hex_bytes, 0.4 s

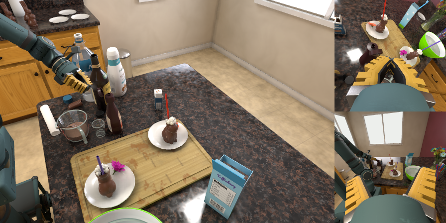R -647 214 75, 78 7 62, 62 -10 -78, 87. L -288 451 644, 74 57 -35, -22 -28 -93, 0. Camera 689, 1 66 75, 100 -2 0

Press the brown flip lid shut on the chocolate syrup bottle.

80080080080080080000A8D07758FE800800800FF5
